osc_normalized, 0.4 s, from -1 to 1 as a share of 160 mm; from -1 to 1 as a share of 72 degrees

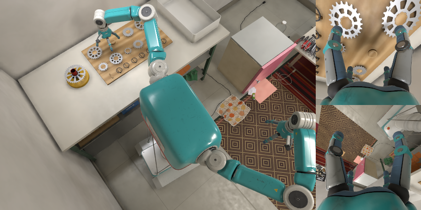R 376 -304 282, 0 0 -100, 0 100 0, 126, tips 0 -73 123, 72 0 123, 0 72 123, -72 0 123. L -76 733 110, 0 0 -100, -99 10 0, 126, tips 0 75 122, 74 0 122, 0 -74 122, -74 0 122. Base. Camera -237 -268 1332, 17 33 -93, 87 -49 -1

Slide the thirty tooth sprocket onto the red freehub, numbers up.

[0.000, 0.000, 0.000, 0.000, 0.000, 0.000, -1.00, 0.000, 0.000, 0.000, 0.000, 0.000, 0.000, 0.000, 0.000, 0.000, 0.000, 0.000, 0.000, 0.539, 0.173, -0.087, 0.000, 0.005, -0.120, -1.00, 0.000, 0.000, 0.000, 0.000, 0.000, 0.000, 0.000, 0.000, 0.000, 0.000, 0.000, 0.000, 0.000, 0.000, 0.000]
